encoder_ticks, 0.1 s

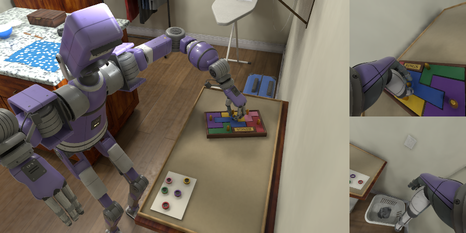R joints 120 87 -46 125 -86 98 -143, 378 -339 298, 0 0 -100, 100 0 0, 96, tips 15 -12 123, 21 106 124, 4 106 125, -13 107 122. L joints 133 91 -113 110 76 -47 18, 475 413 53, 0 0 -100, -99 10 0, 18, tips 14 -29 125, 24 -61 125, 6 -62 126, -10 -43 56. Torso joints 409. Base. Camera 818 -436 854, -47 58 -67, 81 59 -5
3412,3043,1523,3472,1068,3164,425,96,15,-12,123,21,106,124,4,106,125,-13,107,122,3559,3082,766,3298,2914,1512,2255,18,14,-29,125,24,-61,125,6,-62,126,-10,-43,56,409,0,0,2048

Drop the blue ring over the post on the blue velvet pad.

3412,3043,1523,3472,1068,3164,425,96,15,-12,123,21,106,124,4,106,125,-13,107,122,3552,3081,763,3297,2908,1523,2259,3,14,-39,122,23,-57,124,6,-57,124,-10,-43,56,409,0,0,2048
